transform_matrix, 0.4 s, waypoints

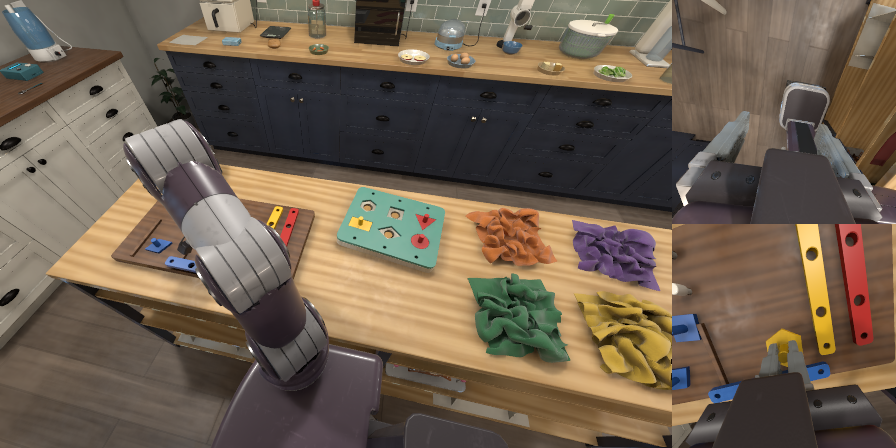R 363 -464 99, -1 -21 -98, -100 6 -1, 15. L 317 231 186, 0 0 -100, 0 -100 0, 94. Base. Head -78 51. Camera -42 -75 752, 13 -61 -78, -98 -21 0
right matrix: -0.063 -0.998 -0.005 0.363 -0.975 0.063 -0.214 -0.464 0.214 -0.008 -0.977 0.099; gripper: 0.015
left matrix: 1.000 0.000 -0.003 0.317 0.000 -1.000 0.000 0.231 -0.003 0.000 -1.000 0.186; gripper: 0.094
base: 0.000 0.000 0.000
head: -1.363 0.896

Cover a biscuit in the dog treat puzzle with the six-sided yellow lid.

right matrix: -0.085 -0.996 -0.021 0.231 -0.974 0.087 -0.210 -0.561 0.211 0.003 -0.978 0.136; gripper: 0.008
left matrix: 1.000 0.000 -0.002 0.317 0.000 -1.000 0.000 0.231 -0.002 0.000 -1.000 0.186
